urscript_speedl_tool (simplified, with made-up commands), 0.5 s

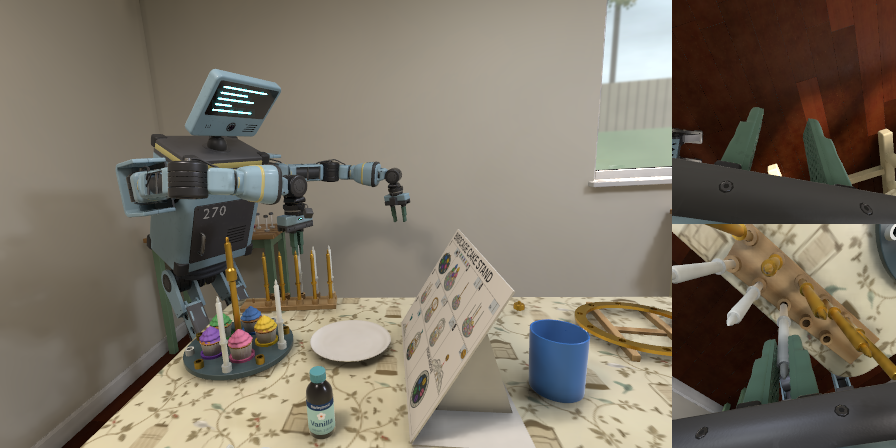R -142 293 1105, -1 100 1, -65 0 -76, 10. L 283 318 1663, 12 99 2, 78 -8 -62, 40. Base. Camera 470, -1 19 98, 100 6 0

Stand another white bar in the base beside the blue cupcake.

right: speedl(in_tool([-0.001, 0.000, -0.220, 0.00, 0.00, 0.00]), a=5)
right: rq_move(254)
left: speedl(in_tool([0.000, 0.000, 0.000, 0.00, 0.00, 0.00]), a=5)
left: rq_move(163)
set_base([0.000, 0.000, 0.000])
